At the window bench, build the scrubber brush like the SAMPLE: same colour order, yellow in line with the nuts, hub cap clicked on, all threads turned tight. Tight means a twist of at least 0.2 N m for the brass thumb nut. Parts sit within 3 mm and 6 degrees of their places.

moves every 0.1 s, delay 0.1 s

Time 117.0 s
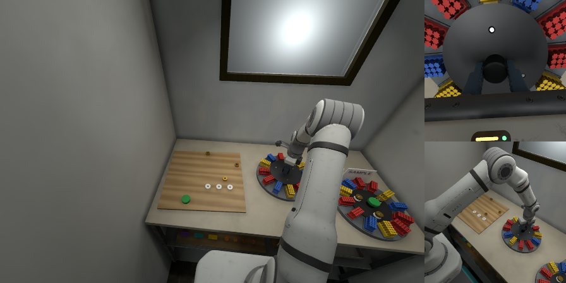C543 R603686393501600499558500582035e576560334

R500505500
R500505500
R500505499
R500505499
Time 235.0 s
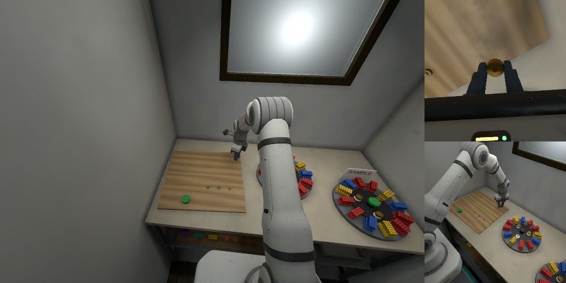C543 R539682412499600500542500591026e538562343

R549496475500464500500
R550497474500465500500
R550497474500465499500
R551499473500464499500
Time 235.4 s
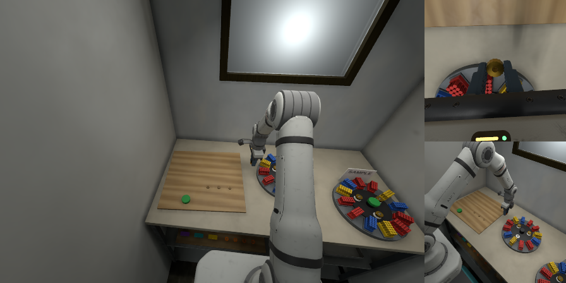C543 R560680401499600500491499600026e550556338

R554499472500464500500
R557500471500466500500
R556501471500469500500
R551504473499474499500
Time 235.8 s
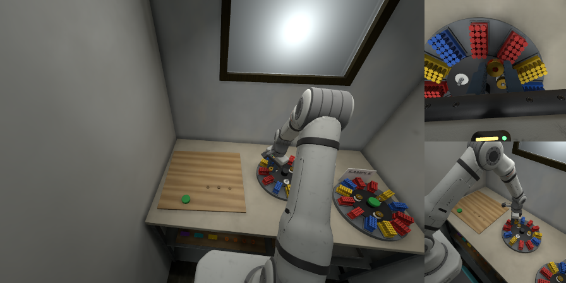C543 R584680389499600501444499583026e563552332

R544506477499480499500
R532507483500487499500
R520507489500492500500
R510505495
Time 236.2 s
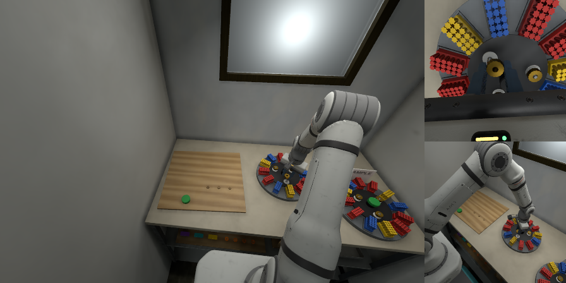C543 R600683380500600500424500565026e574552328

hold
hold
hold
hold
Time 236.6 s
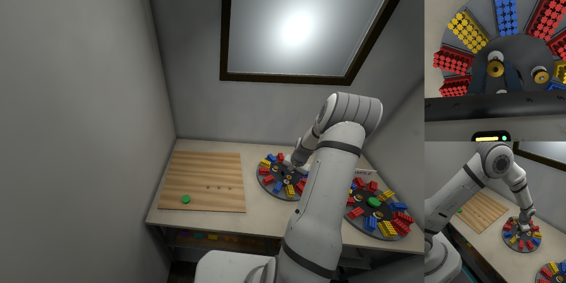C543 R602684380500600500423500564026e576553328

hold
R500502500
R500504500
R500505500
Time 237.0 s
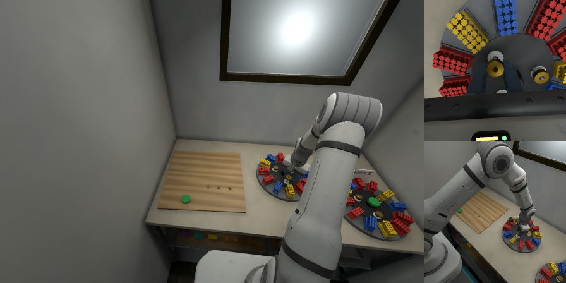C543 R602685380500600500423500564026e576553328

R500505500
R500505499
R500506499
R500506500
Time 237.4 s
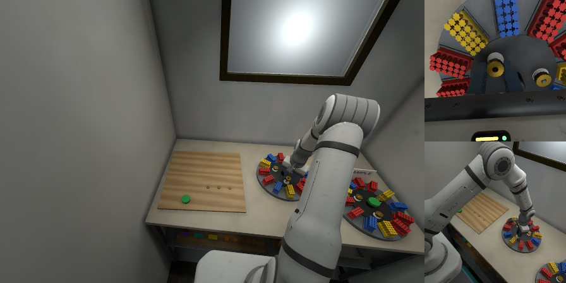C543 R602687380500600500423500564026e576555329

R500505500
R500505500
R500505500
hold
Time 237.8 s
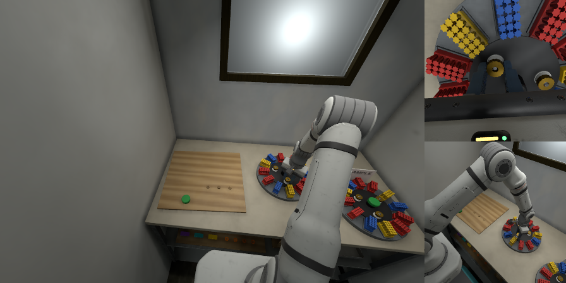C543 R602690380500600500423500564026e577556330

hold
R499501500500525500500
R499501500500550500500
R499501500500560500500
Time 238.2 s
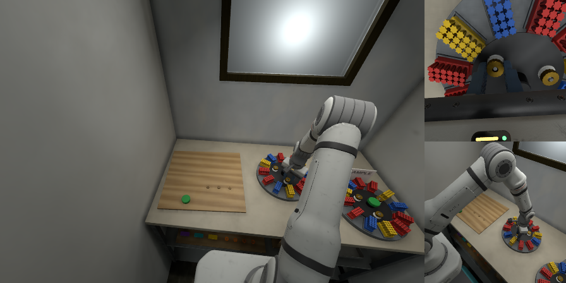C543 R602690380500600500440500580026e577557331

R499501500500561500500
R499501500500562500500
R499501500500562500500
R500501500500561500500
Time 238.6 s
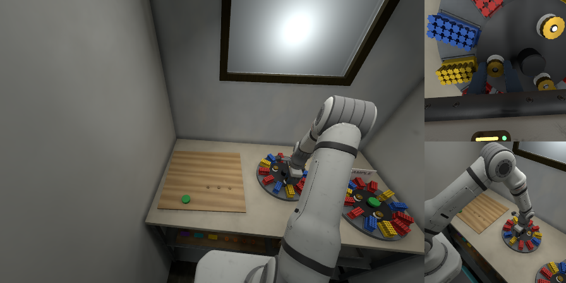C543 R602690380500600500525500597025e577556331

R500501500500561500504
R500501500500561500500
R500501500500561500500
R500501500500562500500
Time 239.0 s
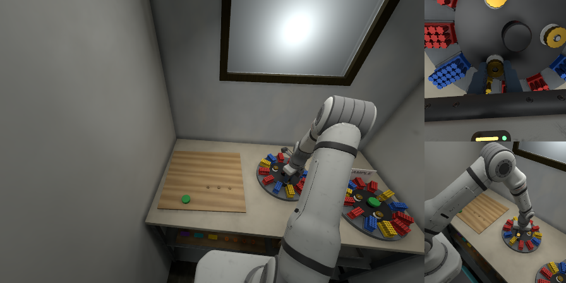C543 R602690380500600500591500541025e577556331

R500501500500562500500
R500501500500561500500
R500501500500561500500
R500501500500561500500
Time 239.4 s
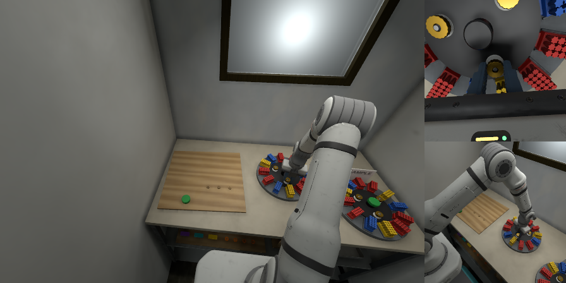C543 R602690380500600500589500454025e577557331

R500501500500561500500
R499501500500561500500
R499501500500561500500
R499501500500561500500
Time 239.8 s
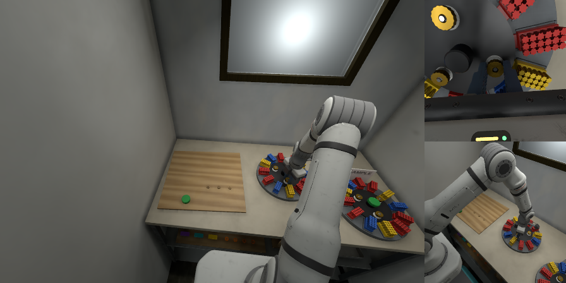C543 R602690380500600500519500402025e577557331

R499501500500561500500
R499501500500561500500
R499501500500562500500
R499501500500562500500
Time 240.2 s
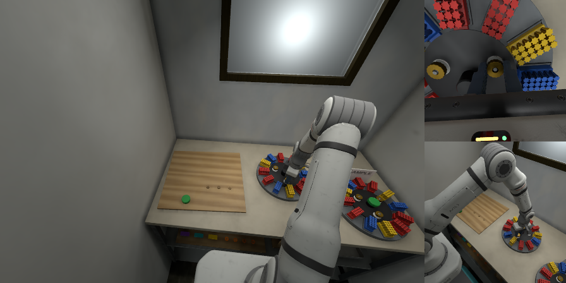C543 R602690380500600500435500424025e577557331

R499501500500560500500
R499501500500556500500
R499501500500548500510
R499501500500529500500
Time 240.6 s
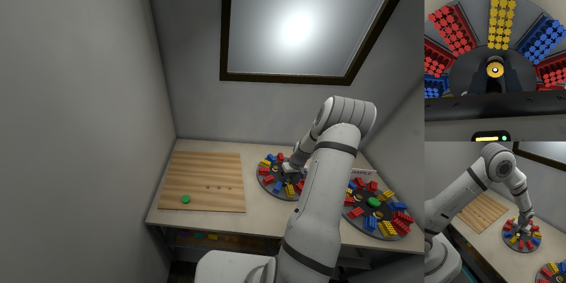C543 R602690380500600500400500498025e577557331

R499501500500511500500
hold
R500500500
hold
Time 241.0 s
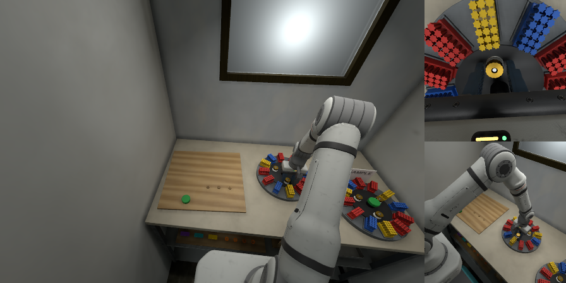C543 R602690380500600500401500515035e577557331

hold
R500500500500475500500
R500500500500451500500
R500500500500441500500
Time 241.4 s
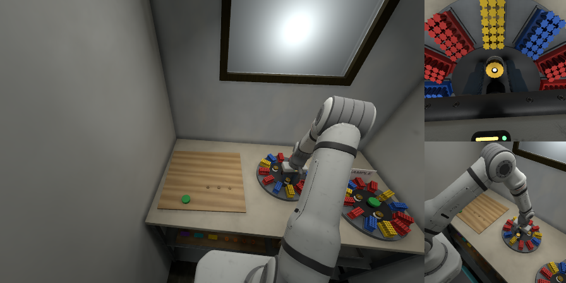C543 R602690380500600500400500491035e577557331

R500500500500440500500
R500500500500440500500
R500499499500440500500
R500499499500440501500
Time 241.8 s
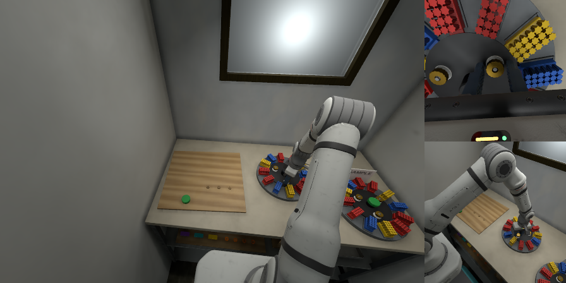C543 R602690380500600500443500418035e577557331

R500500500500440501500
R500500500500440500500
R500500500500440500500
R500499500500440500500
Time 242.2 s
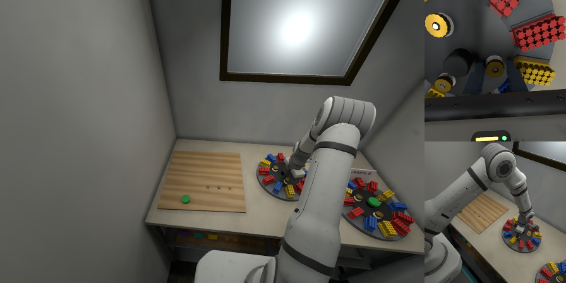C543 R602690380500600500528500404035e577557331

R501500500500440500500
R500500500500440500500
R500500500500440500500
R500500500500440500500
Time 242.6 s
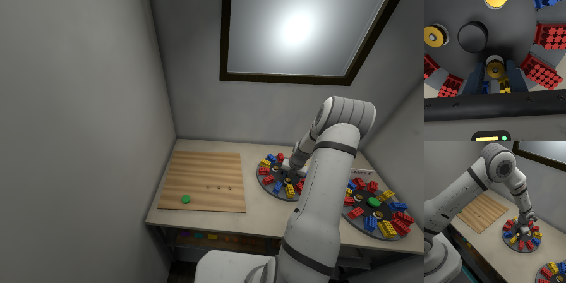C543 R602690380500600500592500460035e577557331

R500500499500440500500
R500500499500440500500
R500499500500440500500
R500499500500440500500
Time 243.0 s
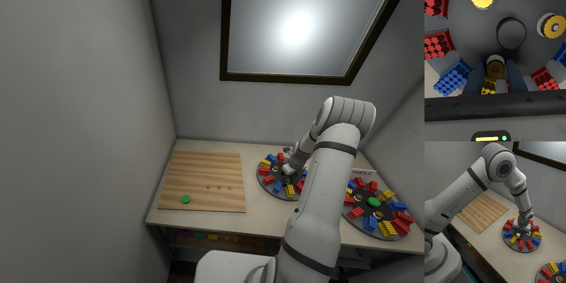C543 R602690380500600500589500546035e577557331

R500500500500440500500
R500500500500440500500
R500500500500440500500
R500500500500440500500
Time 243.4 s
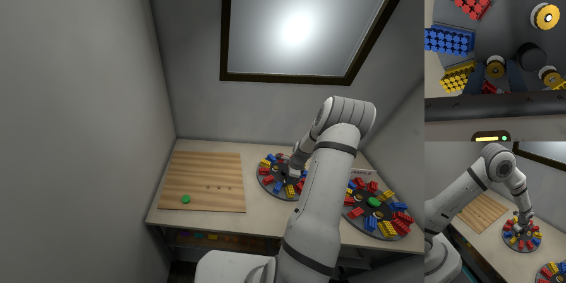C543 R602690380500600500521500598035e577557331

R500500500500442500500
R500500500500454500500
R500500500500468500485
R500499500500483500500
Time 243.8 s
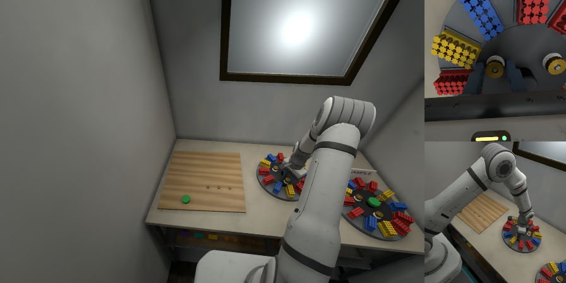C543 R602690380500600500449500586035e577557331

R500499500500494500500
hold
hold
hold
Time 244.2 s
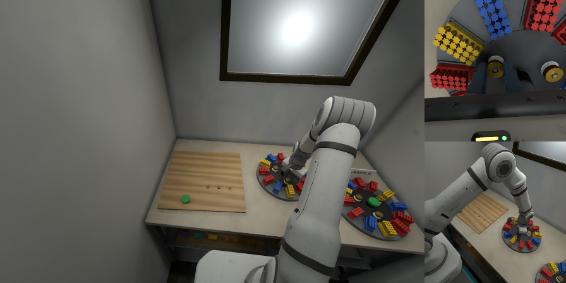C543 R602690380500600500441500580025e577557331

R500500500500500500492
hold
hold
R500500500500525500500
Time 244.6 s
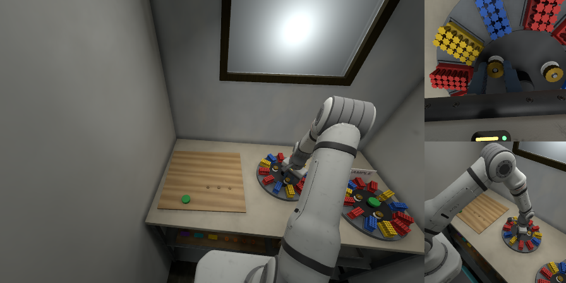C543 R602690380500600500441500580025e577557331

R500500500500550500500
R500500500500560500500
R500500500500561500500
R500500500500561500500
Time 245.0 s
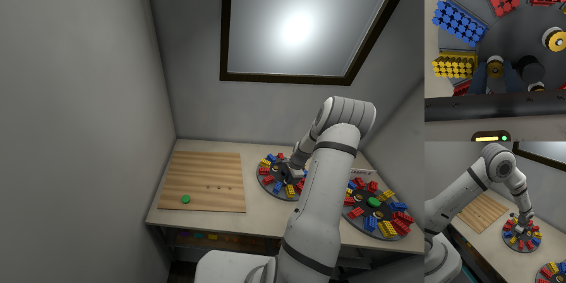C543 R602690380500600500505500600025e577557331

R500500500500561500500
R500500500500561500500
R500500500500561500500
R500500500500561500500
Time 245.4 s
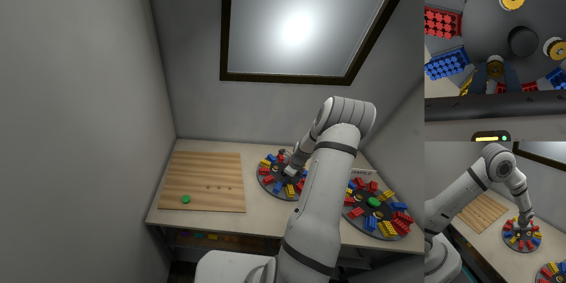C543 R602690380500600500581500558025e577557331

R500500500500561500500
R500500500500561500500
R500500500500561500500
R500500500500561500500
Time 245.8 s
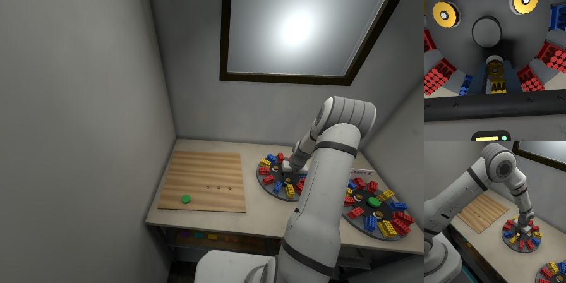C543 R602690380500600500596500473025e577557331

R499500500500561500500
R499500500500561500500
R499500500500561500500
R499500500500561500500
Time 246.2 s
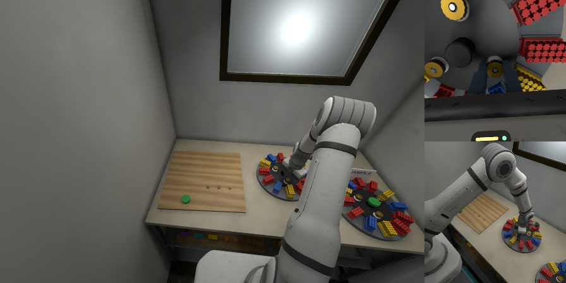C543 R602690380500600500539500408025e577557331

R499500500500561500500
R499500500500561501500
R499500500500561501500
R499500500500561500500
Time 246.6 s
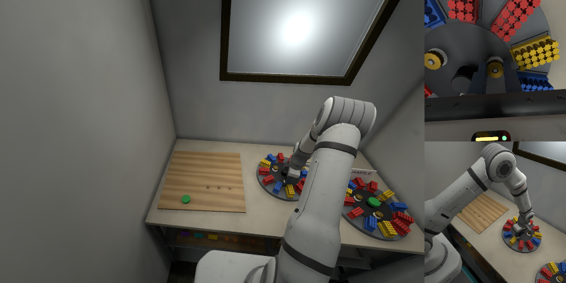C543 R602691380500600500452500412025e577557331

R499500500500561500500
R499500500500561501500
R499500500500559500500
R499500500500547500500
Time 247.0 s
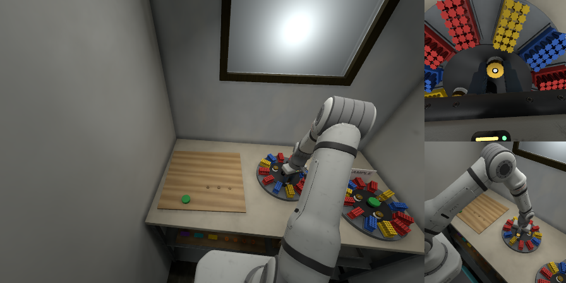C543 R602691380500600500402500482025e577557331

R500500500500533501510
R500500500500518500500
hold
hold
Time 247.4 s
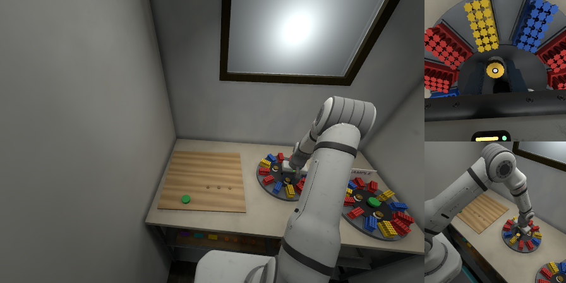C543 R602691380500600500403500523035e577557331

hold
hold
R500499500500476500500
R500499500500451500500
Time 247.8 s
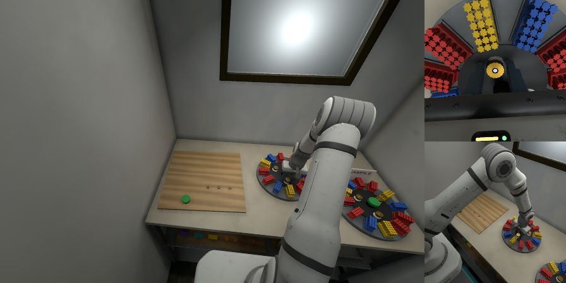C543 R602691380500600500402500520035e577557331

R500500500500441500500
R500500500500440500500
R500500500500440500500
R500500500500440500500
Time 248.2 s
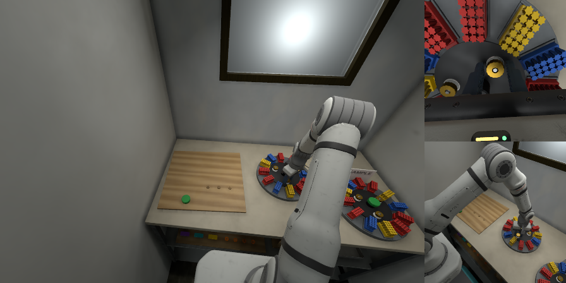C543 R602691380500600500421500439035e577557331

R500500500500440500500
R500500500500440500500
R500500500500440500500
R500500499500440500500
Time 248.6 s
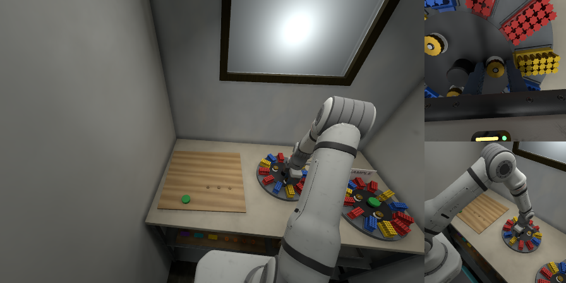C543 R602691380500600500497500400035e577557331

R500499499500440500500
R500499500500440500500
R500500500499440500500
R500500500499440500500
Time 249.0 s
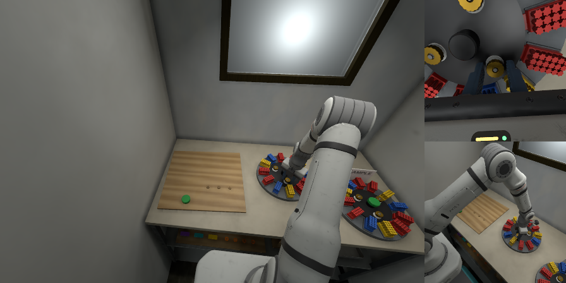C543 R602690380500600500575500434035e577557331

R500500500500440500500
R500499500501440500500
R500500499500440500500
R500500500500440500500
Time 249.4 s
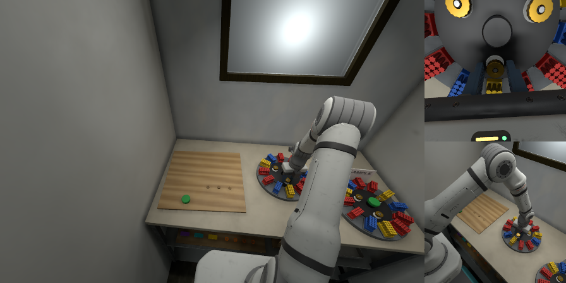C543 R602690380500600500599500517035e577557331

R500500500500440500500
R500499500500440500500
R500499500500440500500
R500500500500440500500
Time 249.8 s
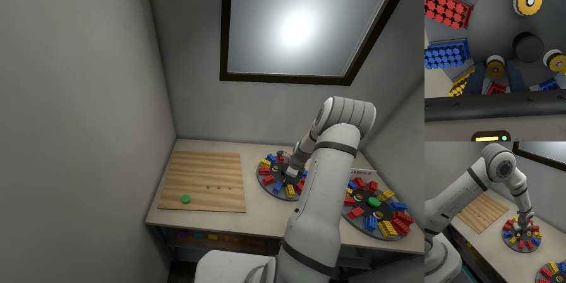C543 R602690380500600500550500587035e577557331

R500500500500440500500
R500500500500442500500
R500500500501453500500
R500500499501467500485
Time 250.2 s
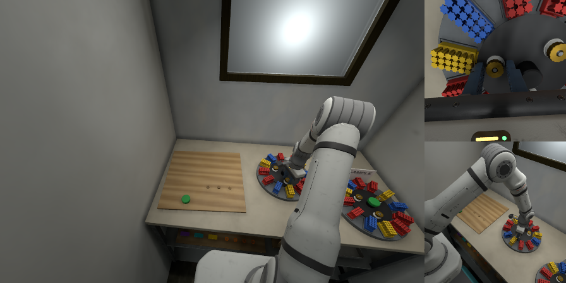C543 R602691380500600500467500595035e577557331

R500499499500483500500
hold
hold
R500500500
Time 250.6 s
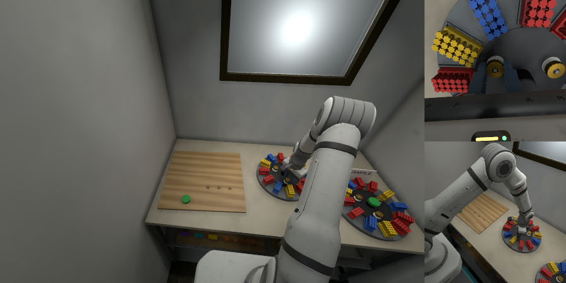C543 R602690380500600500447500585025e577557331

hold
R500500500500500500492
hold
hold
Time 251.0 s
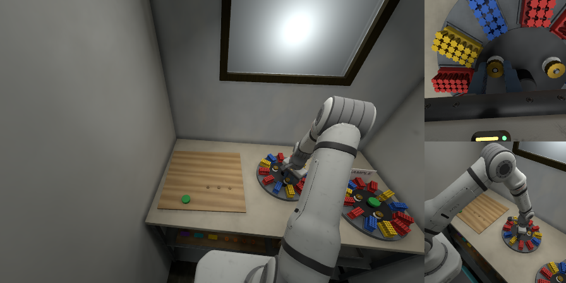C543 R602690380500600500448500585025e577557331

R500500500500525500500
R500500500500549500500
R500500500500559500500
R500500500500560500500
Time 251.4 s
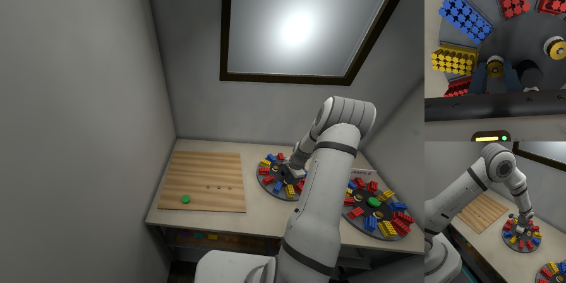C543 R602690380500600500490500600025e577557331

R500500500500560500500
R500500500500560500500
R500500500500560500500
R500500500500560500500
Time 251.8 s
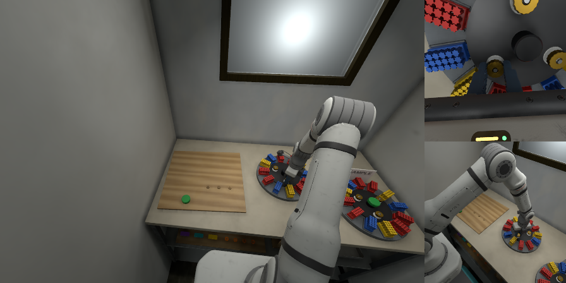C543 R602691380500600500571500571025e577557331

R500500500500560500500
R500500500500560500500
R500500500500560500500
R500500500500560500500
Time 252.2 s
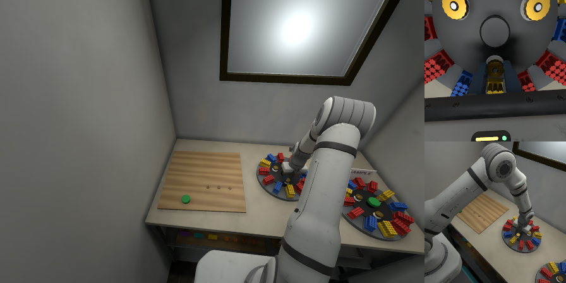C543 R602691380500600500600500490025e577557331

R500500500500561500500
R499500500500561500500
R499500500500560500500
R499500500500560500500
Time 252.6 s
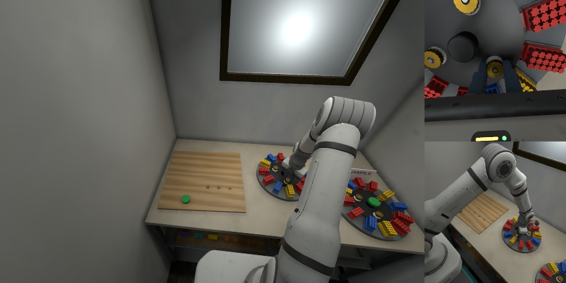C543 R602691380500600500555500416025e577557331

R499500500500560500500
R499500500500560500500
R499500500500560500500
R499500500500560500500
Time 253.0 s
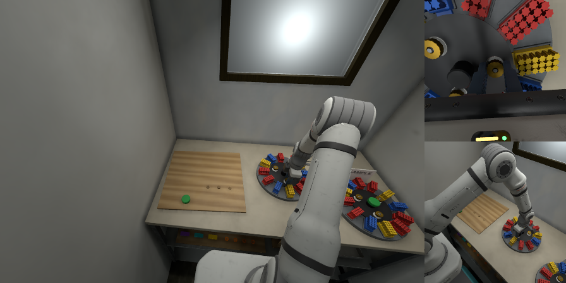C543 R602691380500600500471500404025e577557331

R499500500500560500500
R499500500500560500500
R499500500500560500500
R499500500500558500500
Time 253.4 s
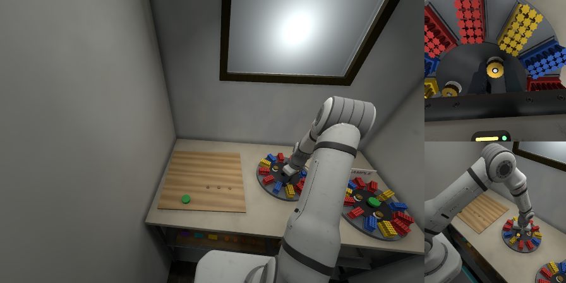C543 R602691380500600500407500462025e577557331

R499500500500547500500
R500500500500533500510
R500500500500517500500
hold
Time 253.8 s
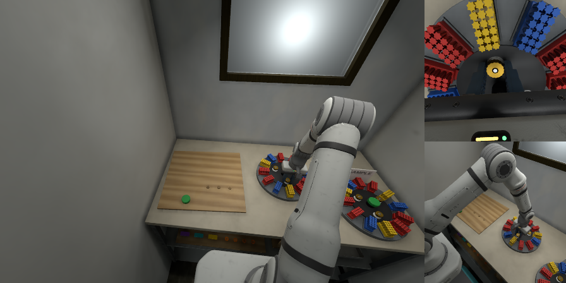C543 R602691380500600500402500522032e577557331

R500500500500501500500
hold
hold
R500500500500475500500
